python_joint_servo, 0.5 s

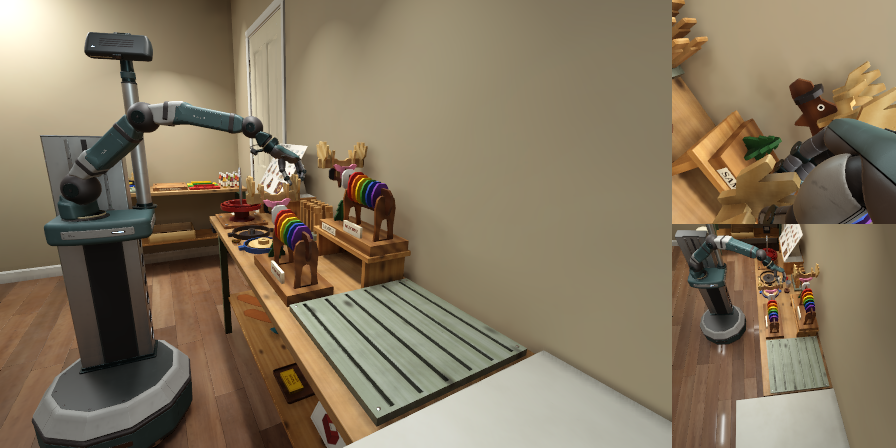R joints -70 38 61 34 -28, 313 696 1091, 34 11 -94, -4 99 10, 16, tips 15 31 125, 23 62 125, 6 62 125. Torso joints 574. Base. Camera 1453 331 1254, -87 41 -26, 42 91 3
arm.servo_j([-1.225, 0.670, 1.064, 0.593, -0.486])
arm.gripper.move(0.016)
arm.move_thumb(0.015, 0.031, 0.125)
arm.move_index(0.023, 0.062, 0.125)
arm.move_middle(0.006, 0.062, 0.125)
torso.move(0.574)
base.move(0.000, 0.000, 0.000)

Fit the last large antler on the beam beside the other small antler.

arm.servo_j([-1.225, 0.664, 1.000, 0.662, -0.486])
arm.gripper.move(0.015)
